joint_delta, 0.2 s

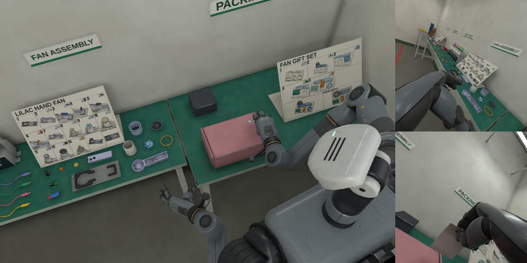R joints 66 50 -115 109 -22 -101 134, 575 -157 964, 75 -24 -62, 59 -18 79, 0, tips 18 42 122, 24 55 124, 6 57 124, -14 43 57. L joints -30 31 -24 124 -55 -45 153, 465 253 953, 83 -34 -44, -38 -92 -1, 96, tips 17 13 122, 29 -106 123, 6 -107 125, -18 -107 121. Torso joints 723. Base. Camera -56 314 2004, 55 -18 -81, -44 -89 -10

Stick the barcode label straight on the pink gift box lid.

R509424495419475510508500t501506498i500496499m500499499r500499501 L500500500500499501501500t500500500i500501500m500500500r500501500
